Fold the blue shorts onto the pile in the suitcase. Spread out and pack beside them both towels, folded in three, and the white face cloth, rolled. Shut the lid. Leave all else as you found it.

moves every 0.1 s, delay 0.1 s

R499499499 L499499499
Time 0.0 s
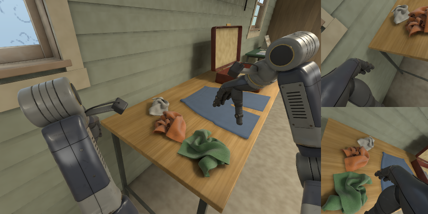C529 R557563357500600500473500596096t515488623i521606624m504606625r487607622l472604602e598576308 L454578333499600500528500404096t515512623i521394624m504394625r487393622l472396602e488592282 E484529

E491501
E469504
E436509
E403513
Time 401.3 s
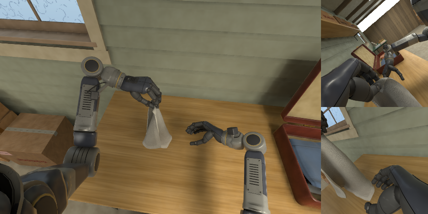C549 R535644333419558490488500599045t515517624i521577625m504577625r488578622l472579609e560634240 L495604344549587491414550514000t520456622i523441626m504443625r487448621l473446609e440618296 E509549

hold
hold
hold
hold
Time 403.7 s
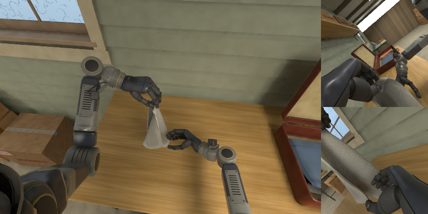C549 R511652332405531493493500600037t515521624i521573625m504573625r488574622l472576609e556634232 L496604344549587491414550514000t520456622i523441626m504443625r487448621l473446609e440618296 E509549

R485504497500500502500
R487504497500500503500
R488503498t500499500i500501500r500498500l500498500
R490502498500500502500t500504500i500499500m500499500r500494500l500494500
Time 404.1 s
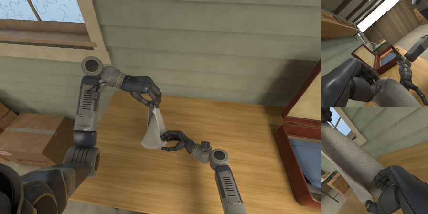C549 R505654331404528493492500600037t515521624i521573625m504573625r488574622l472576609e556634231 L496604344549587491414550514000t520456622i523441626m504443625r487448621l473446609e440618296 E509549

R492502498t500499500i500501500m500501500r500499500l500499500
R495501498t500504500i500498500m500499500r500497500l501497500
Rt500499500i500500501r500503500l501503500
Rm500499500
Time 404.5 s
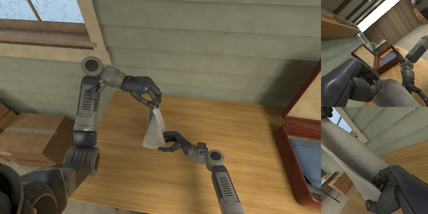C549 R502654331404526493493500600034t515523624i521572625m504573625r488570622l472572609e556634231 L496604344549587491414550514000t520456622i523441626m504443625r487448621l473446609e440618296 E509549

Rl500503500
hold
Ri500500499
hold
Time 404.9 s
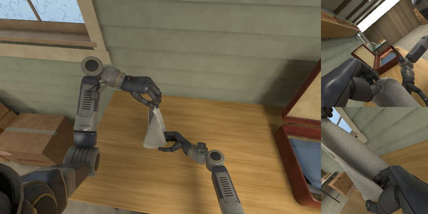C549 R502654331404526493493500600035t515522624i521573626m504572625r488573622l473575609e556634231 L496604344549587491414550514000t520456622i523441626m504443625r487448621l473446609e440618296 E509549

hold
hold
hold
hold
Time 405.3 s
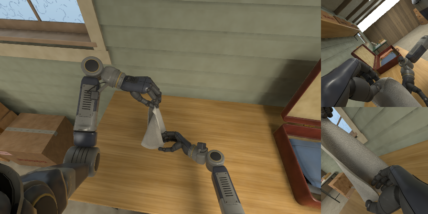C549 R502654331404526493493500600035t515522624i521573625m504572625r488573622l473575609e556634231 L496604344549587491414550514000t520456622i523441626m504443625r487448621l473446609e440618296 E509549

hold
hold
hold
hold
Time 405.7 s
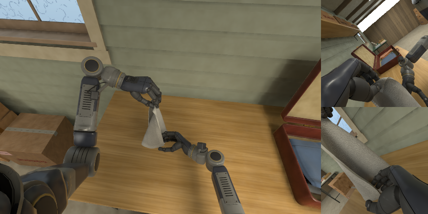C549 R502654331404526493493500600035t515522624i521573625m504572625r488573622l473575609e556634231 L496604344549587491414550514000t520456622i523441626m504443625r487448621l473446609e440618296 E509549

hold
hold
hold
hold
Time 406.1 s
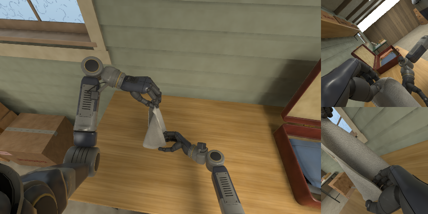C549 R502654331404526493493500600035t515522624i521573625m504572625r488573622l473575609e556634231 L496604344549587491414550514000t520456622i523441626m504443625r487448621l473446609e440618296 E509549

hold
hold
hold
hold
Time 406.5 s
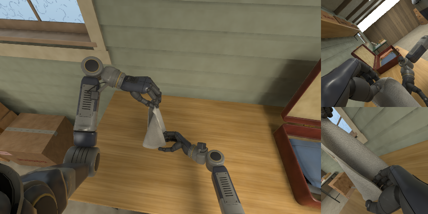C549 R502654331404526493493500600035t515522624i521573625m504572625r488573622l473575609e556634231 L496604344549587491414550514000t520456622i523441626m504443625r487448621l473446609e440618296 E509549

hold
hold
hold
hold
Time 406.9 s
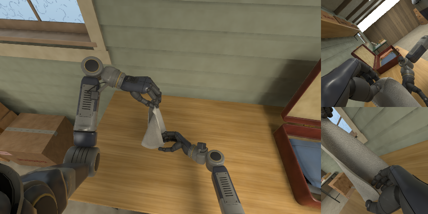C549 R502654331404526493493500600035t515522624i521573625m504572625r488573622l473575609e556634231 L496604344549587491414550514000t520456622i523441626m504443625r487448621l473446609e440618296 E509549

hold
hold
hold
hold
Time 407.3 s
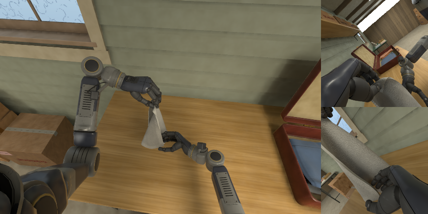C549 R502654331404526493493500600035t515522624i521573625m504572625r488573622l473575609e556634231 L496604344549587491414550514000t520456622i523441626m504443625r487448621l473446609e440618296 E509549

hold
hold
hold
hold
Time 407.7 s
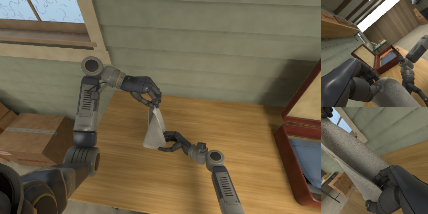C549 R502654331404526493493500600035t515522624i521573625m504572625r488573622l473575609e556634231 L496604344549587491414550514000t520456622i523441626m504443625r487448621l473446609e440618296 E509549

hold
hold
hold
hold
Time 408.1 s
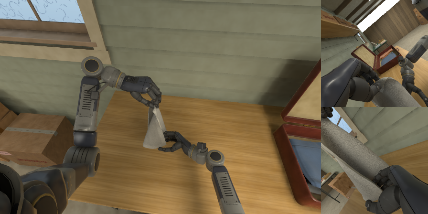C549 R502654331404526493493500600035t515522624i521573625m504572625r488573622l473575609e556634231 L496604344549587491414550514000t520456622i523441626m504443625r487448621l473446609e440618296 E509549

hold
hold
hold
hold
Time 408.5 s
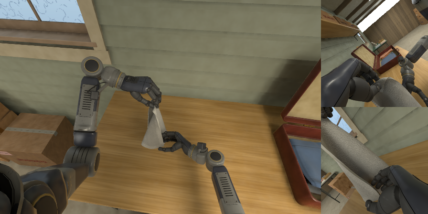C549 R502654331404526493493500600035t515522624i521573625m504572625r488573622l473575609e556634231 L496604344549587491414550514000t520456622i523441626m504443625r487448621l473446609e440618296 E509549

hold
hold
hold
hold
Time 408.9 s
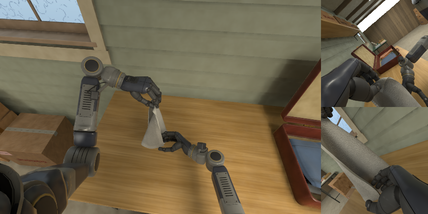C549 R502654331404526493493500600035t515522624i521573625m504572625r488573622l473575609e556634231 L496604344549587491414550514000t520456622i523441626m504443625r487448621l473446609e440618296 E509549

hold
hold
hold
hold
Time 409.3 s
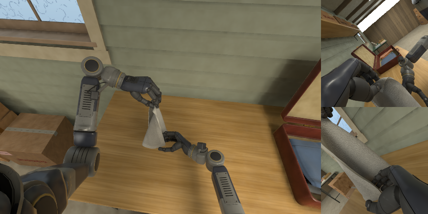C549 R502654331404526493493500600035t515522624i521573625m504572625r488573622l473575609e556634231 L496604344549587491414550514000t520456622i523441626m504443625r487448621l473446609e440618296 E509549

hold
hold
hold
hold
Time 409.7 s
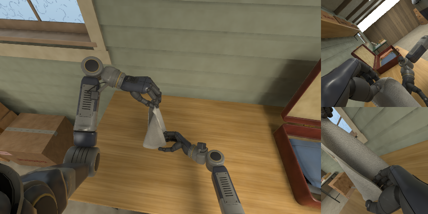C549 R502654331404526493493500600035t515522624i521573625m504572625r488573622l473575609e556634231 L496604344549587491414550514000t520456622i523441626m504443625r487448621l473446609e440618296 E509549

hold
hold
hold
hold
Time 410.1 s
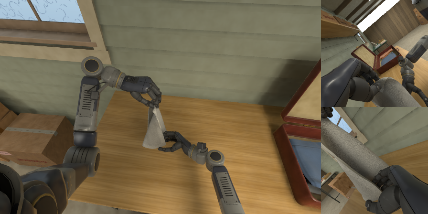C549 R502654331404526493493500600035t515522624i521573625m504572625r488573622l473575609e556634231 L496604344549587491414550514000t520456622i523441626m504443625r487448621l473446609e440618296 E509549

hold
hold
Rt500501500i500499500m500498500r500497500l500497500
Rt500504500i500496500m500495500r500494500l500495500
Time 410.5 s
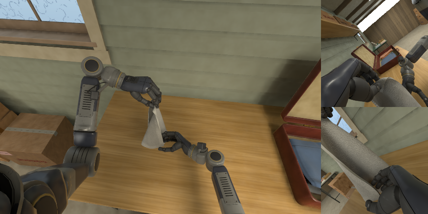C549 R502654331404526493493500600035t515522624i521572625m504572625r488572622l473574609e556634231 L496604344549587491414550514000t520456622i523441626m504443625r487448621l473446609e440618296 E509549

R500499500l500495500
Rt500503500i500496500
Rt500499500i500501500m499500500r500497500l500496500
Rt500508498i500497499m500498499r500496500l500496500
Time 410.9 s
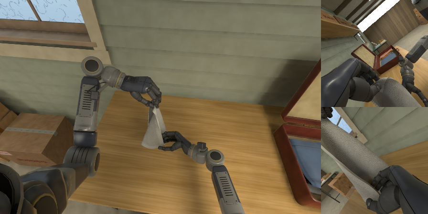C549 R502654331404526493493500600027t515526624i521568625m504567625r488567622l473570609e556634232 L496604344549587491414550514000t520456622i523441626m504443625r487448621l473446609e440618296 E509549

Rt500499500i500500501m500501500r500499500l500499500
Rt500508499i500496500m500498500r500498500l500498500
Rt501516496i500491498m500495499l500498500
Rt500499500i500499499m500500501r500500499l500499500
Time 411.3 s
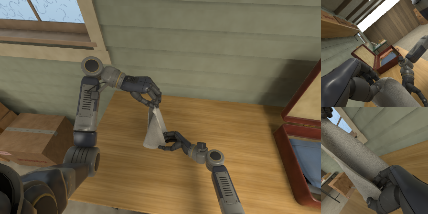C549 R502654331404526493493500600015t515534622i521564625m504565625r488564622l472566609e556634232 L496604344549587491414550514000t520456622i523441626m504443625r487448621l473446609e440618296 E509549

Rt500504499i500496499m500498499r500497500l500497500
Rt501511496i499492498m500496498r500496500l500497500
R500499500t503523491i499486496m501492497l500497500
Rt499495503i500502502m500498501r500499500l500499500
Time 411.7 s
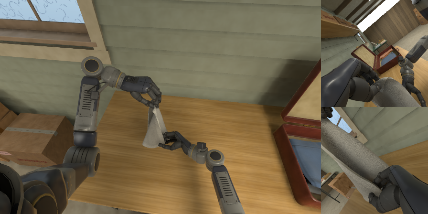C549 R502654331404526493493500600003t516542620i520558623m504561623r488561622l472563609e556634231 L496604344549587491414550514000t520456622i523441626m504443625r487448621l473446609e440618296 E509549

Rt499493503m500503502r500499500l500499500
Rt501505499i500496500m500500501r500498500l500498500
Rt503520492i500488496m500495498r500497500l500497500
Rt503523490i500487495m500493498l500497500
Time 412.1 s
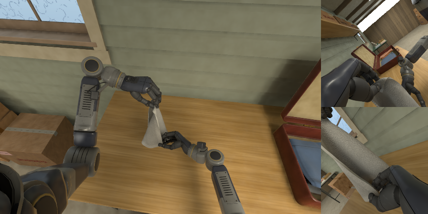C549 R502654331404526493493500600002t516542621i521558624m504560624r488558622l472560609e556634232 L496604344549587491414550514000t520456622i523441626m504443625r487448621l473446609e440618296 E509549

R500499499i499488495m500494498r500498500
R500499500t502519491l500498500
R499499500t502520491i499487495m501494498r500498500
R499499500
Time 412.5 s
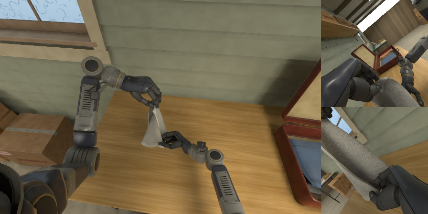C549 R501654332404526493493500600000t516543621i520558624m504559624r488556622l472558609e556634232 L496604344549587491414550514000t520456622i523441626m504443625r487448621l473446609e440618296 E509549

R500499500i500486495l500499500
Rt502520490m500493497r500499500l500499500
Ri499485494r500499500l500499500
Rm500492497
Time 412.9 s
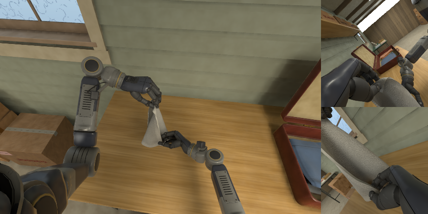C549 R501654332404526493493500600000t516544622i521559625m504559625r488555622l472557609e556634232 L496604344549587491414550514000t520456622i523441626m504443625r487448621l473446609e440618296 E509549

hold
Rl500499500
Rt503521490
hold
